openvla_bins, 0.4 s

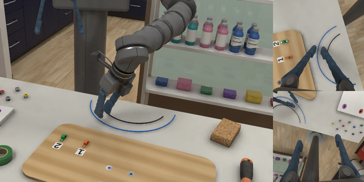R -250 -199 1021, -9 87 48, -97 3 -23, 124. L -105 61 983, -37 67 64, 63 -32 71, 18. Camera 583, 9 -87 -48

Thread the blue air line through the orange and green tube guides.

128 128 128 128 128 128 255 128 145 136 129 124 126 37
